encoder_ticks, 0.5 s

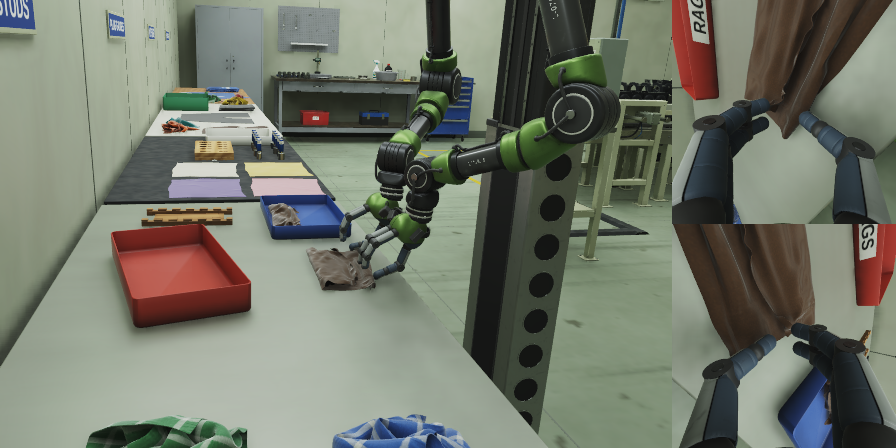R joints -50 -30 98 -1 -60 59, 286 -99 858, 70 -3 -71, 69 -19 70, 17, tips 0 -17 146, 12 16 147, -12 17 146. L joints -54 -29 97 -1 -61 63, 280 85 857, 70 2 -72, -70 -18 -69, 32, tips 0 25 145, 12 -24 147, -12 -24 147. Torso joints 830. Base. Camera 637 1257 1316, -22 -93 -29, -98 21 4
1481,1711,3161,2040,1360,2724,17,0,-17,146,12,16,147,-12,17,146,1435,1721,3156,2042,1354,2762,32,0,25,145,12,-24,147,-12,-24,147,830,0,0,2048

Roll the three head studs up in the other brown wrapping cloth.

1382,1749,3177,1948,1306,2810,17,0,-17,146,12,16,147,-12,17,147,1564,1684,3244,2119,1265,2641,34,0,26,145,12,-25,147,-12,-25,147,830,0,0,2048
